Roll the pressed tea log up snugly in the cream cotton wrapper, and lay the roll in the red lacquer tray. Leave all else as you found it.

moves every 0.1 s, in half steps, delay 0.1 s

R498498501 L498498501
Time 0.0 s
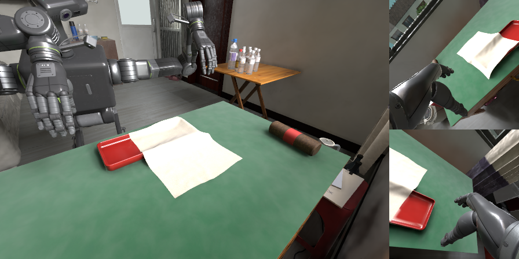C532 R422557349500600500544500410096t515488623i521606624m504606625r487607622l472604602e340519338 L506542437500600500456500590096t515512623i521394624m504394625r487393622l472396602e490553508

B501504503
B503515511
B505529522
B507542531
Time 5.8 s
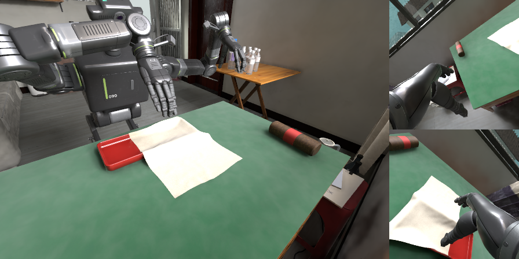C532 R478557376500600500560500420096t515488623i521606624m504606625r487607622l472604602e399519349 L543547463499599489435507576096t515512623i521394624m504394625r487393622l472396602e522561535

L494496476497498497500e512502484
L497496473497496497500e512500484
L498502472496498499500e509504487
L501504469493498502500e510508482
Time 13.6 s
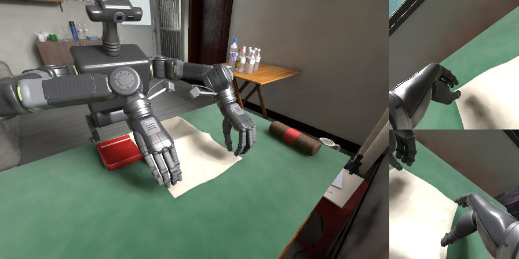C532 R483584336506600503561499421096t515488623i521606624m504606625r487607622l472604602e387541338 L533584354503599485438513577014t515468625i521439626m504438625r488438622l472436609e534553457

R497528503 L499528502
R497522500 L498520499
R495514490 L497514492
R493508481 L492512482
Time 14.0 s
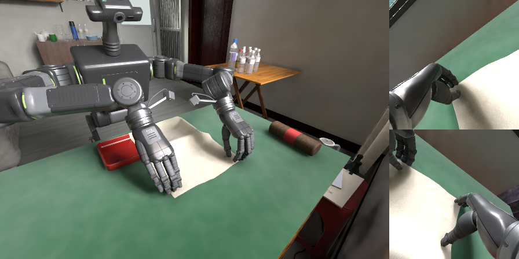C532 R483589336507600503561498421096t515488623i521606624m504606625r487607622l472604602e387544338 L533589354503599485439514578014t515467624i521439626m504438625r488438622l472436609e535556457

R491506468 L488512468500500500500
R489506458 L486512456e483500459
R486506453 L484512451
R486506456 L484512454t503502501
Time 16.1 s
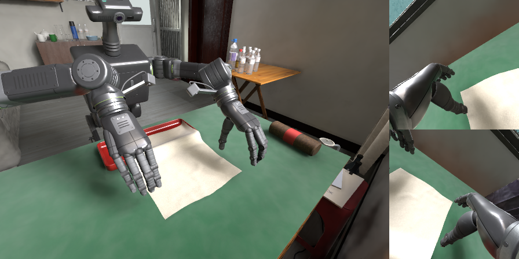C532 R471574324507600503561498421096t515488623i521606624m504606626r487607622l472604602e374538337 L534576343505599484430515570091t517507624i521400626m504401625r487400622l473404607e529549445

R412472524499500504500 L542488534494464500500
R412470524e427486511 L543488533494464500500
R412470524499500504500 L543488533494464500500
R412470524 L543490533497464500500
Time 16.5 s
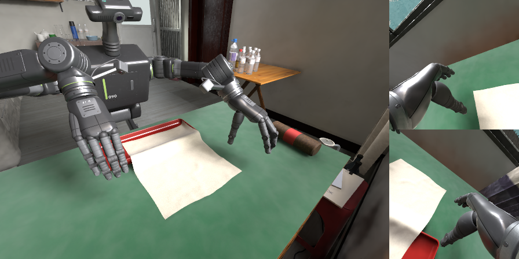C532 R453568329504600501561498421096t515488623i521606624m504606626r487607622l472604602e358536338 L542573350508598481415517550092t515507625i521400626m504400625r487399622l472401605e531548448

R412472524500500503500 L543490533497464500500e500490503
R412472524500500503500 L543490533496466502500
R415472524499500504500 L543488533494466500500
R418472524 L543488533494464500500
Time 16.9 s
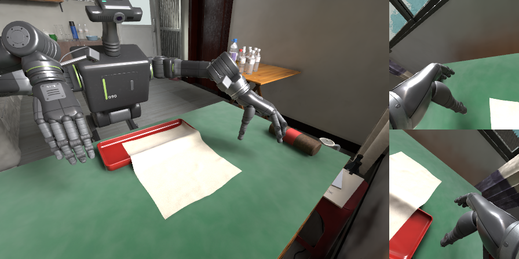C532 R435562333503600501561499421096t515488623i521606624m504606626r487607622l472604602e342536341 L552571356513597481405517526092t515507625i521400626m504400625r487399622l472400605e531546450

R430476519500500503500 L543488533497464500500
R451484513500500503500 L540488533497466500500
R474490509 L542488531496466502500
R490494505 L543490533494464500500
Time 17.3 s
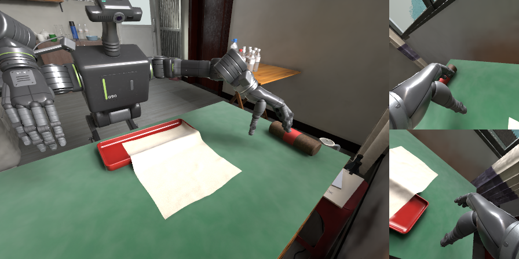C532 R420558336501600500561499421096t515488623i521606624m504606626r487607622l472604602e331537346 L561569363517597482402517500092t515507625i521400626m504400625r487399622l472400605e531546450

L543490533494464500500e495488493
L543488533496464502500
R500498503 L543486533497466500500
L542488531496466499500
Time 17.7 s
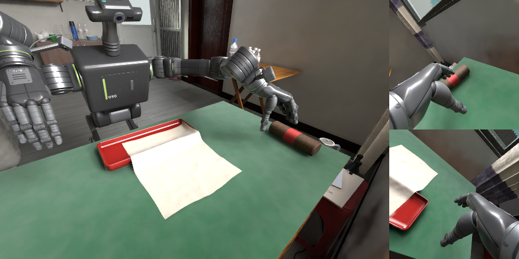C532 R419557337501600500561500421096t515488623i521606624m504606626r487607622l472604602e330537347 L570567370521596483405516474092t515507625i521400626m504400625r487399622l472400605e530544449

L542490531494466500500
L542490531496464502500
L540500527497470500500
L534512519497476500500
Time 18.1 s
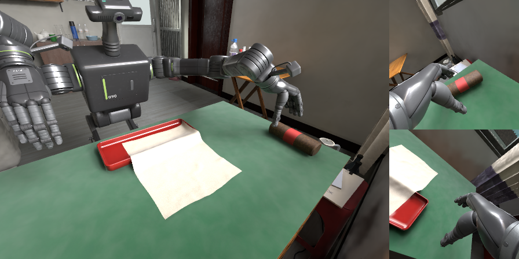C532 R419557337501600500561500421096t515488623i521606624m504606626r487607622l472604602e330537347 L578565375524596485413514454092t515507625i521400626m504400625r487399622l472400605e529542446

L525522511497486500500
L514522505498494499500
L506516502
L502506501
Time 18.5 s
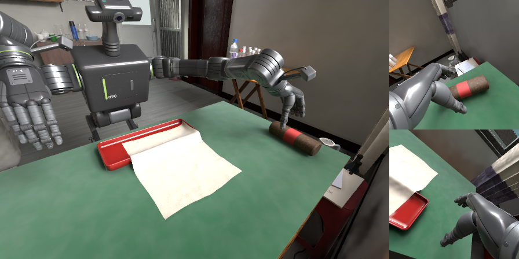C532 R419557337501600500561500421096t515488623i521606624m504606626r487607622l472604602e330537346 L585569378526596487421513441092t515507625i521400626m504400625r487399622l472400605e528544444

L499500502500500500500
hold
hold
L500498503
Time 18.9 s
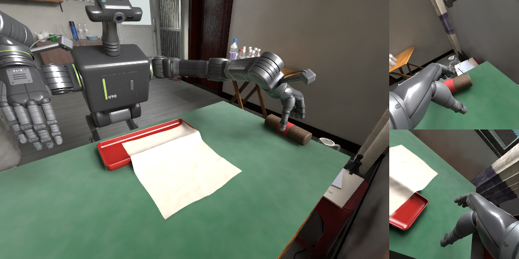C532 R419557337501600500561500421096t515488623i521606624m504606626r487607622l472604602e330537347 L585570378526596487421514441092t515507625i521400626m504400625r487399622l472400605e528545444

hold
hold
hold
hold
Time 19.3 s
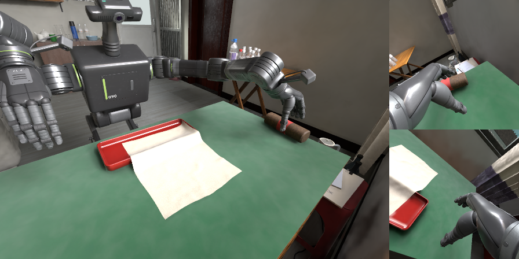C532 R419557337501600500561500421096t515488623i521606624m504606626r487607622l472604602e330537347 L585570378526596487421514441092t515507625i521400626m504400625r487399622l472400605e528545444

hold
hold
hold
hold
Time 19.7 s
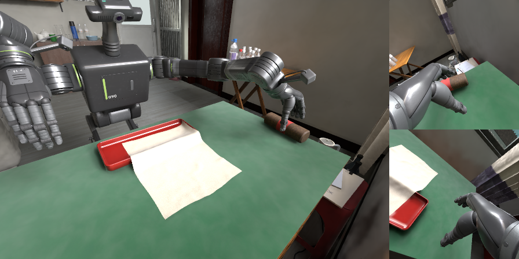C532 R419557337501600500561500421096t515488623i521606624m504606626r487607622l472604602e330537347 L585570378526596487421514441092t515507625i521400626m504400625r487399622l472400605e528545444

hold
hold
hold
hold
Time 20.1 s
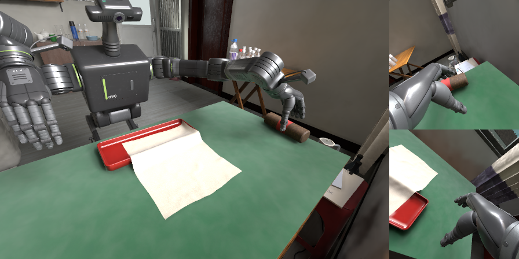C532 R419557337501600500561500421096t515488623i521606624m504606626r487607622l472604602e330537347 L585570378526596487421514441092t515507625i521400626m504400625r487399622l472400605e528545444

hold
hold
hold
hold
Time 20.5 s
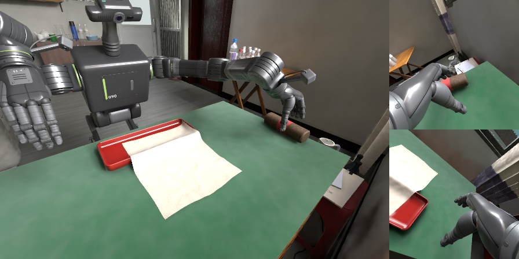C532 R419557337501600500561500421096t515488623i521606624m504606626r487607622l472604602e330537347 L585570378526596487421514441092t515507625i521400626m504400625r487399622l472400605e528545444

L501500517500502500500
L505502534500504500500
L512504553500506500500
L513506564500508500500e533508571
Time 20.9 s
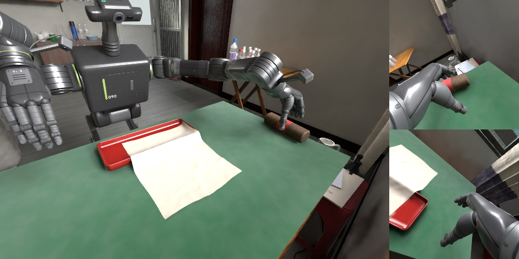C532 R419557337501600500561500421096t515488623i521606624m504606626r487607622l472604602e330537347 L585570381526596487420514442092t515507625i521400626m504400625r487399622l472400605e530545448

L515506571499508502500
L514506568499508502500
L512510553500506500500
L509516532500504500500
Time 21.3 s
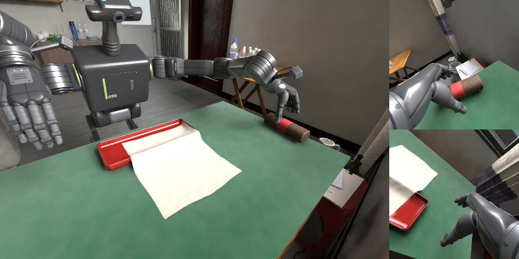C532 R419557337501600500561500421096t515488623i521606624m504606626r487607622l472604602e330537347 L588572395525596485417513446092t515507625i521400626m504400625r487399622l472400605e536548464

L509530511
L513544498
L514550493
L511544494
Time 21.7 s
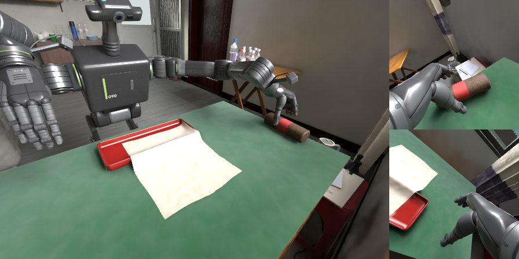C532 R419557337501600500561500421096t515488623i521606624m504606626r487607622l472604602e330537347 L590578398525596485416513448092t515507625i521400626m504400625r487399622l472400605e538551468

L507532495
L504522498
hold
L500502500
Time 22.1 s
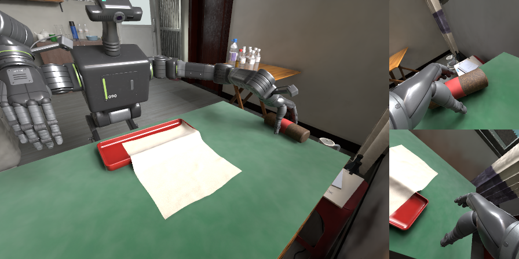C532 R419557337500600500561500421096t515488623i521606624m504606626r487607622l472604602e330537347 L593586397525596485416513448092t515507625i521400626m504400625r487399622l472400605e537555467

Le500492497
hold
hold
hold
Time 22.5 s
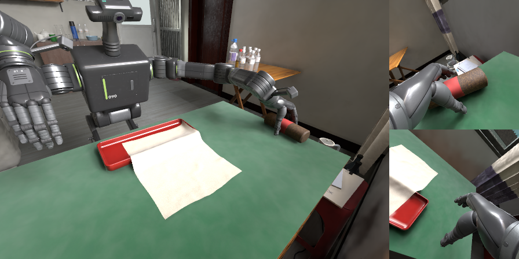C532 R419557337500600500561500421096t515488623i521606624m504606626r487607622l472604602e330537346 L593587397525596484416513448092t515507625i521400626m504400625r487399622l472400605e537554467

Lt500496500i500505500m500505500r500504500l500505502
R499498502 Lt500490500i500510500m500511500r500510500l500510504
L499496502t500490500i500510500m500512500r500511500l500511503
Lt500491499i500509499m500512500r500511500l500511501
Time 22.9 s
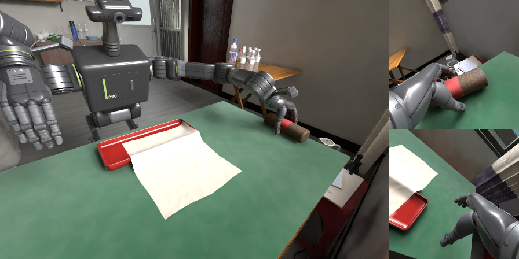C532 R419557337501600500561500421096t515488623i521606624m504606626r487607622l472604602e330537346 L593587397525596485416513448077t515499625i521408626m504408625r487406622l473411609e537554467

Lt500490500i500509500m500512500r500511500l500508499
Lt500490500i500510500m500512500r500511500l500506499
Lt500489500i500512500m500510500r500512500
Lt500490500i500506500m500505500r500505500l500504500
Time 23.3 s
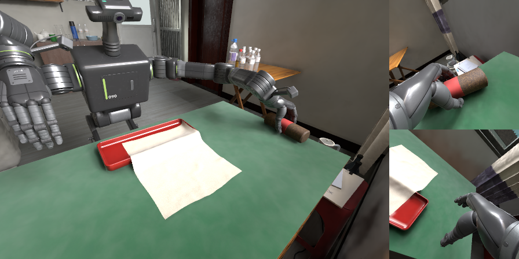C532 R419557337500600500561500421096t515488623i521606624m504606626r487607622l472604602e330537346 L593587397525596485416513448051t515487625i521420626m504423625r487421622l473421609e537554467

Lt500503500i500506500m500500499r500505499l500499500
Lt501487498i500507499m500504499r500503499l500499500
Lt502471494i500514497m500508498r500504499l500501500
Lt503459487i499519495m500511497r500504499l500501500
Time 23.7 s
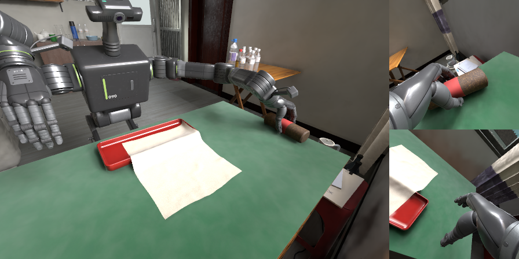C532 R419557337500600500561500421096t515488623i521606624m504606626r487607622l472604602e330537346 L593587397525596485416513448047t515487625i521425626m504424625r487425622l473421609e537554467

Lt503462488r500505499
Li499521495m501514497l500501500
Lt502468491i500520495m501513497
Lt501473493i500518496m501512497
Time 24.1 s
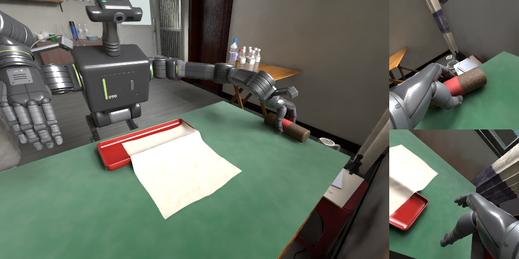C532 R419557337500600500561500421096t515488623i521606624m504606626r487607622l472604602e330537347 L593587397525596485416513448041t516482624i520426625m504426625r487426621l473423609e537554467

Lt500478495i500514497m500509498r501503500
Lt500483497i500511498m500507499r501502500
L499492502t499487498i500509499m500506499
L499484502t499489498i500507499m500505499
L499470502500502500500r500501500l500499500
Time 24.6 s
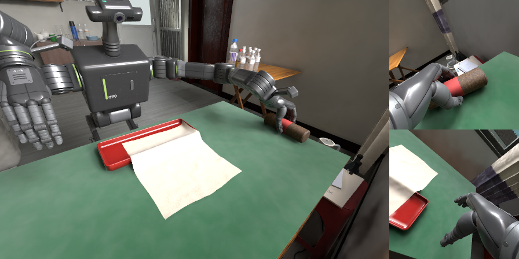C532 R419557337500600500561500421096t515488623i521606624m504606626r487607622l472604602e330537347 L593587397525596485416513448043t515484625i521426626m504427626r488426622l473423609e537554467

L496452502t500486498
L486444498500504500500t501480497i500509498m501506498r500502500
L470450489500510500500t501477496i500511498m501507498
L449464479500520500500t501476496m500508498r500503499
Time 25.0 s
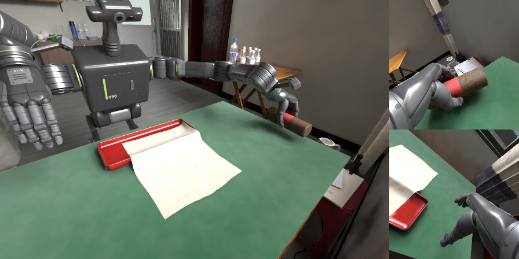C532 R419557337500600500561500421096t515488623i521606624m504606626r487607622l472604602e330537347 L592579397524596484415513449043t515485624i521426626m504427626r488426622l473422609e537551467

L432480472500528500500
L419490469500534500500t501479496e502500510
L413496466500536500500t501480496r500502500e502500504
L413496463500534500500t500481496i500510498m501507498
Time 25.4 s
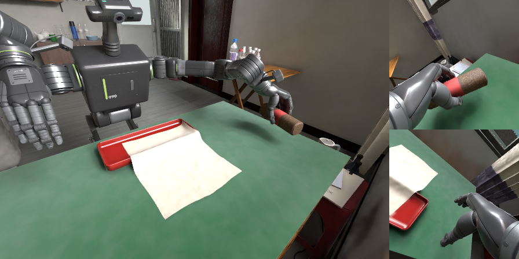C532 R419557337500600500561500421096t515488623i521606624m504606626r487607622l472604602e330537347 L579575391521596480407514466042t515484625i521426626m504427626r487426621l473422609e538550469

L413498463500534500500t500482497
L411496462499536502500e498500493
L411496465499536502500i499509498e496498489
L411494465500536500500e496498486
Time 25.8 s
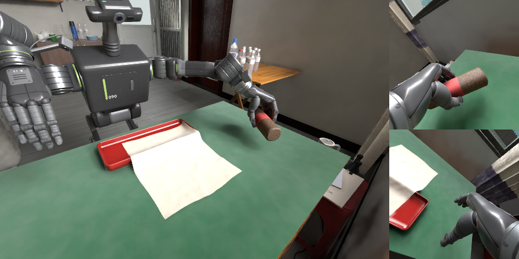C532 R419557337500600500561500421096t515488623i521606624m504606626r487607622l472604602e330537346 L561575382516596476401514490043t515484625i521427626m504427626r487426622l473422609e538551468

L413496463500536500500t500480496e496502480
L414496462500536500500i500510498e494502476
L414494465499536502500t501479496e493500475
L413494466499536502500e491500474
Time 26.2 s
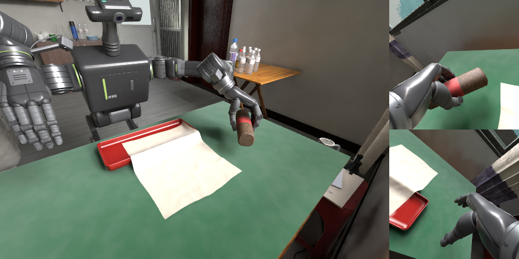C532 R419558337500600500561500421096t515488623i521606624m504606626r487607622l472604602e330537346 L543575374509596472402514516043t515484625i521427625m504427626r487426622l473422609e537550465

L414496465502534501500e491502468
L414496462500536500500e489500464
L413496463500536500500e488500465
L414494465499534502500e486500464
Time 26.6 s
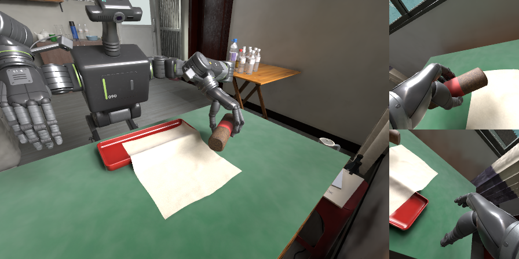C532 R419558337500600500561500421096t515488623i521606624m504606626r487607622l472604602e330537346 L524575365502596471409514540043t515484625i521427625m504427626r487426622l473422609e535550459

L414494465499536502500e483502461
L414496465500536500500e483504461
L415496463500536500500e480502459
L423502467500532500500e480504462
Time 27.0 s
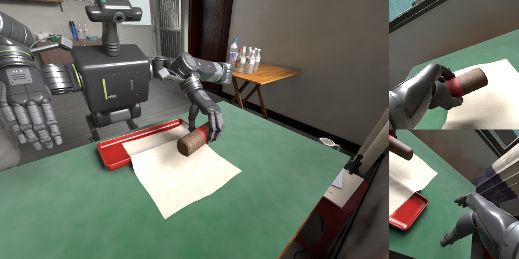C532 R419557337501600500561500421096t515488623i521606624m504606626r487607622l472604602e330537347 L506574357494596472423513562043t515484625i521427625m504427626r487426622l473422609e532550451

L434510472499526502500e482510469
L455522482499518502500e489516479
L477536493499510502500e495522493
L492542501500504500500
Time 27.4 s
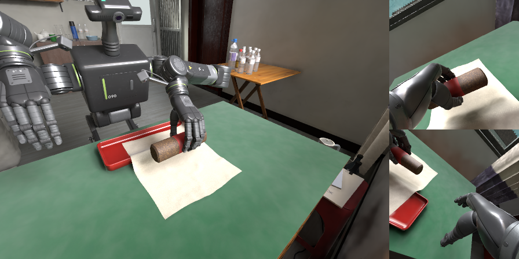C532 R419557337501600500561500421096t515488623i521606624m504606626r487607622l472604602e330537347 L492577350488596474436513576043t515484625i521427625m504427626r487426622l473422609e529552444

L499534502
L500526503
L500512503
L502502504
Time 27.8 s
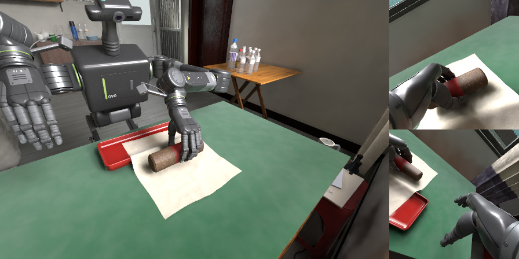C532 R419558337501600500561500421096t515488623i521606624m504606626r487607622l472604602e330537347 L491586350488596474437513577043t515484625i521427625m504427626r487426622l473422609e529557444

hold
L500496503
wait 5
L502496504
hold
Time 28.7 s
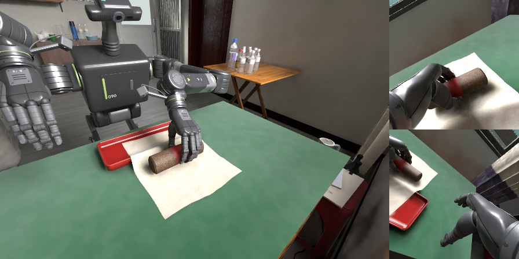C532 R419557337501600500561500421096t515488623i521606624m504606626r487607622l472604602e330537347 L491586350488596474437513577043t515484625i521427625m504427626r487426622l473422609e529557445

hold
Lt501480496m500508497
hold
Rt500503501i500498501m500498500r500497500l500498501 Lt500485498i500508499m500506499
Rt500508501i500492501m500492499r500492500l500494503 Lt500495500i500502500m500502500r500501500
Rt500511501i500489501m500489500r500488500l500492504 Lt500501500i500499500m500499500r500499500
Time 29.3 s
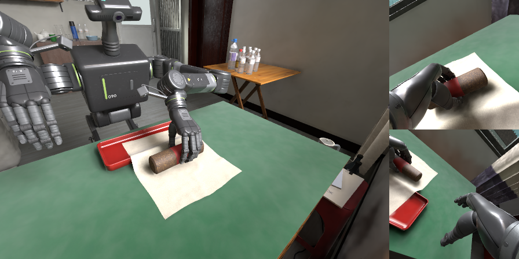C532 R419557337501600500561500421096t515489624i521604625m504604626r488604622l472603603e330537347 L491586350488596474437513577043t515485625i521427626m504427626r487426622l473422609e529557445

Rt500512500i500488500m500488500r500488500 Li500499500m500499500r500498500l500498500
Rt500512500i500489500m500488500r500488500l501495502 Lt500501500i500498500m500498500r500497500l500497500
Rt500513500i500489500m500488500r500488500l501492503 Lt500501500i500498500m500498500r500497500l500497500
Rt500503500i500495500m500493500r500494500l500490503 Lt500504500i500493500m500493500r500493500l500496500
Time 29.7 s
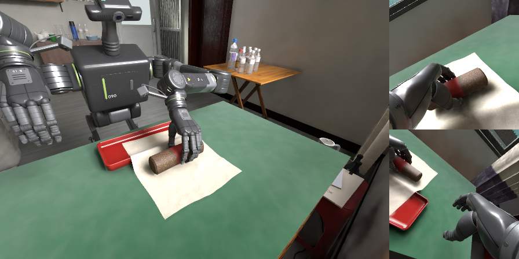C532 R419557337501600500561500421068t515505624i521588626m504588625r488588622l472594607e330537347 L491586350488596474437513577049t515488625i521424626m504424626r487424622l473420609e529557445

Rt500511500i500495500m500498500r500495500l500491502 Lt500509499i500489499m500489499r500489500l500490499
Rt500502500i500498500m500498500r500498500l500497500 Li500490499m500489499r500490500l500490499
Rt500504500i500496500m500496500r500496500l500496500 Lt500503500i500494500m500494500l500495499
Rt500509499i500494499m500496499
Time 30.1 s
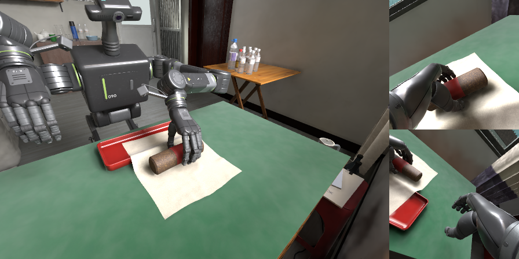C532 R419558337501600500561500421054t515513624i521582626m504583625r488582622l473585609e330537347 L491586350488596474437513577068t515496624i521413625m504413625r487412622l473409608e529557445

Rt501524496i500487499m500493499
Rt500503500i500498500m500498500 Ll500501501
Rt499491501i500504501m500501501 L500496503l500502501
Rt499486502 L502490504l500501500
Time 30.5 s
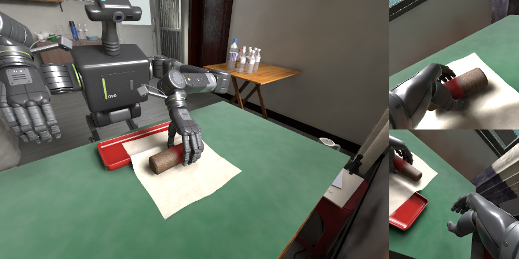C532 R419558337501600500561500421036t516525623i521574625m504578625r488580622l472582610e330537347 L491586350488596474437513577068t515495625i521411626m504412626r487411622l473410609e529557445

Ri500503500m500501500 L503478508l499499500
R502498504 L505466512
R511502512500498500500 L507450517l500499500
R527508524500496500500 L507440525500502500500
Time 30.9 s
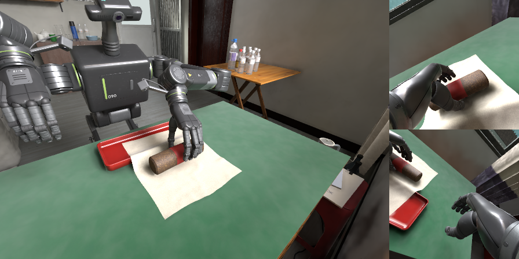C532 R419558337501600500561500421049t515515625i521579625m504579625r488580622l472582610e330537347 L492582351488596474437513577068t515495625i521411626m504412626r487411622l472409609e529555445

R549518541500494497500 L504444541503506497500e513464522
R567526554501492496500e554488475 L500456561507508495500
R578532563502490494500e566482476 L491474583514512493500
R581532565502490494500 L485488599515518492500
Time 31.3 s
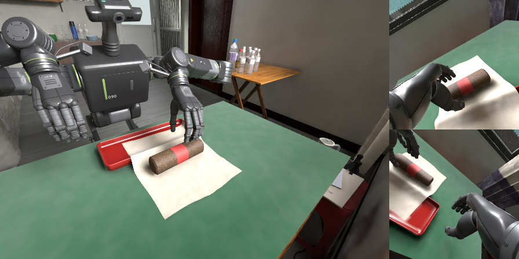C532 R430562346502600501565499424049t515514625i521579625m504579625r488580622l472582610e337536343 L492571361489597477441512580068t515495625i521411626m504412626r487411622l473409609e532549450

R581536568501490496500 L483502605518520492500
R579534564501490496500 L484506600518520492500
R567538554501492496500 L487514584515516492500
R548540539501494496500 L490522563511512494500
